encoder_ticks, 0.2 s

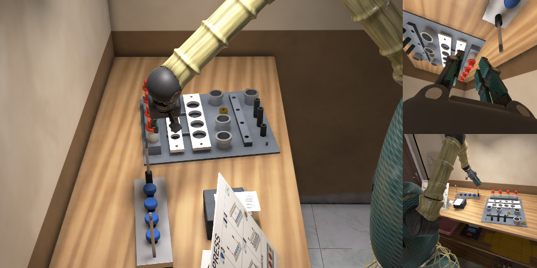R joints 141 -4 35 96 -59 -66 123, 772 -6 216, 28 -48 -83, 86 51 -1, 34. Torso joints 588. Base. Camera 200 1129 1088, 31 -75 -59, -93 -37 -2
3654,2008,2442,3138,1372,1295,3452,34,588,0,0,2048

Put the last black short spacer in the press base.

3688,2046,2422,3230,1334,1343,3469,34,588,0,0,2048
